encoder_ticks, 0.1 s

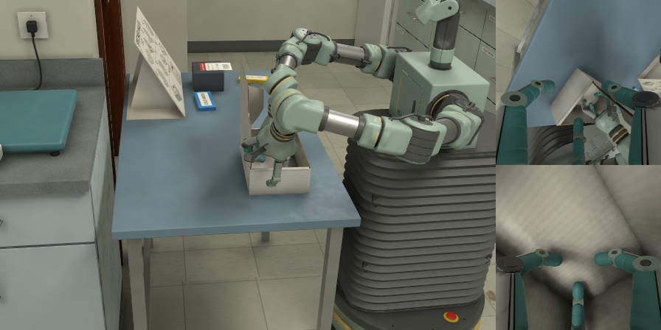R joints 106 -2 -103 71 -102 99 -67, 519 83 5, 3 0 -100, 30 -95 1, 52, tips 0 -34 135, 30 17 135, -29 17 134. L joints 111 48 -99 62 -86 106 -42, 588 313 131, 11 -53 -84, 89 -32 32, 81, tips 0 48 147, 42 -24 147, -42 -24 147. Torso joints 150. Base. Camera 852 1620 867, -14 -86 -49, -99 15 3
3252,2020,881,2859,882,3172,1291,52,0,-34,135,30,17,135,-29,17,134,3310,2598,927,2748,1075,3260,1565,81,0,48,147,42,-24,147,-42,-24,147,150,0,0,2048

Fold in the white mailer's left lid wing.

3241,2021,876,2868,872,3158,1305,53,0,-35,136,30,17,135,-30,17,139,3305,2696,965,2934,1078,3167,1687,81,0,48,147,42,-24,146,-42,-24,146,149,0,0,2048
